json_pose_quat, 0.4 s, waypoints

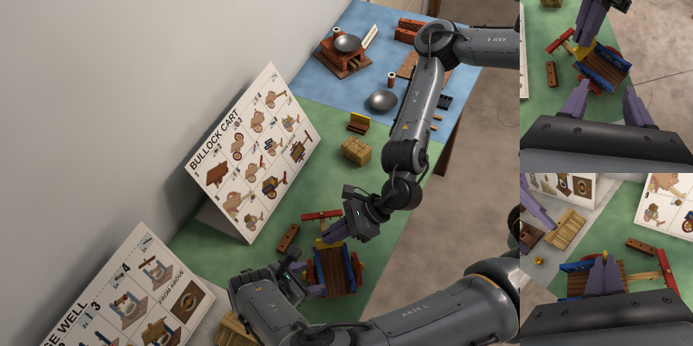R 431 123 155, 61 47 -64, 60 -80 0, 5. L 417 248 177, -20 -67 -71, -91 39 -12, 54. Base. Camera 141 681 1234, 39 -48 -79, -85 -51 -12
{"right": {"position": [0.431, 0.123, 0.155], "rotation": [0.137, -0.859, -0.286, -0.403], "gripper": 0.005}, "left": {"position": [0.417, 0.248, 0.177], "rotation": [0.282, 0.492, -0.784, 0.251], "gripper": 0.054}, "base": [0.000, 0.000, 0.000]}

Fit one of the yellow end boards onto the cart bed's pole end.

{"right": {"position": [0.431, 0.122, 0.146], "gripper": 0.000}}
